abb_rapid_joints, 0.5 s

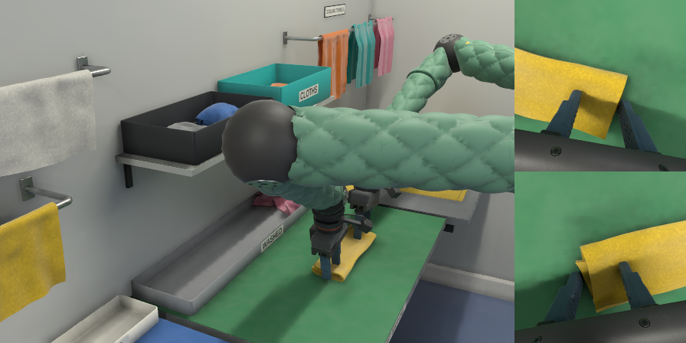R joints 98 46 -124 124 79 -53 80, 595 -140 20, 1 19 -98, 2 98 19, 48. L joints 100 37 -125 122 81 -50 83, 599 74 21, 0 -20 -98, 2 98 -20, 48. Torso joints 653. Base. Camera 206 1148 684, 46 -82 -34, -88 -48 -1
T_ROB_R: MoveAbsJ [98.2,45.7,-124.1,124.3,79.5,-52.8,79.9], vmax, fine, tool0;
T_ROB_R: g_MoveTo 48.1;
T_ROB_L: MoveAbsJ [99.7,37.2,-125.2,122.2,81.3,-49.8,83.3], vmax, fine, tool0;
T_ROB_L: g_MoveTo 48.1;
Set_torso [653.4];
Set_base [0.0,0.0,0.0];

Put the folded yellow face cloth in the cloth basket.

T_ROB_R: MoveAbsJ [97.8,45.5,-124.3,124.0,79.1,-52.6,80.0], vmax, fine, tool0;
T_ROB_L: MoveAbsJ [98.3,37.6,-124.2,121.8,80.7,-50.6,83.0], vmax, fine, tool0;
Set_torso [651.6];
